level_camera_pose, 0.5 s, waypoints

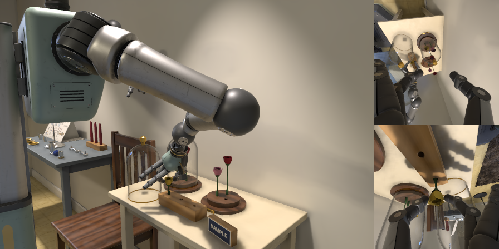R -70 362 987, -25 84 49, -89 0 -45, 31, tips 0 -25 145, 23 102 130, 0 23 147, -23 102 130. L -173 26 1268, 48 87 -13, 75 -32 58, 54, tips 0 37 145, 23 -101 131, 0 -35 146, -23 -103 129. Base. Camera 465, 0 15 99, 100 1 0
R483590497475584549411500455031t500500500i500500500m500500500r500500500 L457506567548587487575468558054t500500500i500500500m500500500r500500500 B500500500

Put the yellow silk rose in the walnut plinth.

R482589497475584549411500455012t500508498i500488509m500488496r500488509 L457506567548587487575468558055i500497498
